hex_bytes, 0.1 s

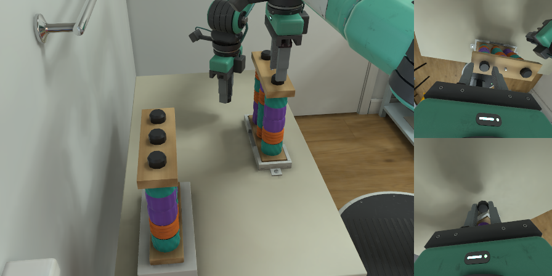R 40 546 927, 0 100 0, 39 0 92, 26. L 138 383 751, -1 100 0, -8 0 100, 44. Base. Camera 616, -1 59 80, 100 2 0

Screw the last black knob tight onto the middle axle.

7D47EE6E9801802780FFF8A77247A58067F37FE3D2800800800
